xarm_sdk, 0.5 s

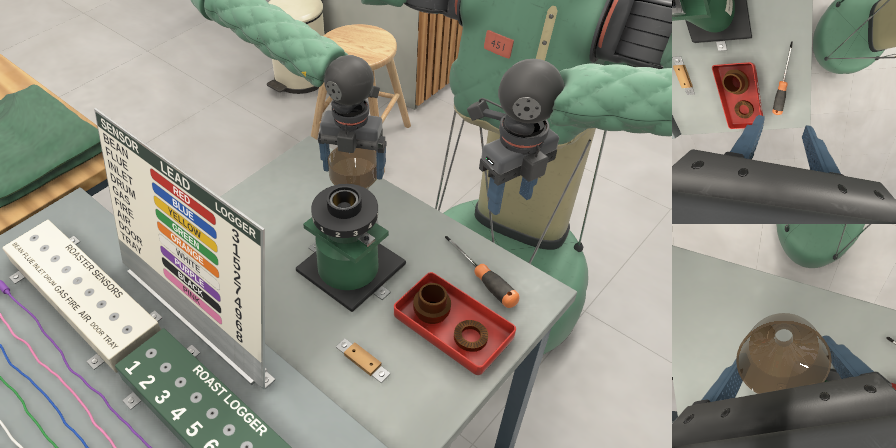R 519 -176 95, 0 0 -100, -31 95 0, 100. L 568 163 221, 0 0 -100, -89 45 0, 54. Camera 1343 394 989, -55 -42 -72, -56 83 -5
right.set_servo_cartesian([519.4, -176.1, 94.7, 179.9, 0.2, -162.2])
right.set_gripper_position(771)
left.set_servo_cartesian([568.4, 163.4, 221.5, 179.9, -0.2, -117.0])
left.set_gripper_position(417)

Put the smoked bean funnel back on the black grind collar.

right.set_servo_cartesian([553.8, -155.5, 201.5, 179.9, 0.1, -162.2])
right.set_gripper_position(747)
left.set_servo_cartesian([568.0, 163.6, 221.8, 180.0, -0.2, -117.0])
